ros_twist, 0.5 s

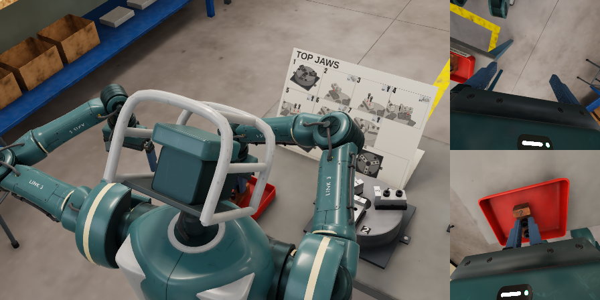R 410 98 49, 1 1 -100, -21 -98 -1, 15. L 318 358 153, -1 0 -100, 0 100 0, 110. Base. Camera -411 -312 1054, 64 34 -68, 39 -92 -9

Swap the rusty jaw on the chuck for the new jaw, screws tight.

right_twist: {linear: {x: -0.006, y: -0.079, z: 0.184}, angular: {x: 0.01, y: 0.01, z: 0.00}}
right_gripper: {position: 0.000}
left_twist: {linear: {x: 0.000, y: 0.000, z: 0.000}, angular: {x: 0.00, y: 0.00, z: 0.00}}
left_gripper: {position: 0.110}
cmd_vel: {linear: {x: 0.000, y: 0.000}, angular: {z: 0.000}}
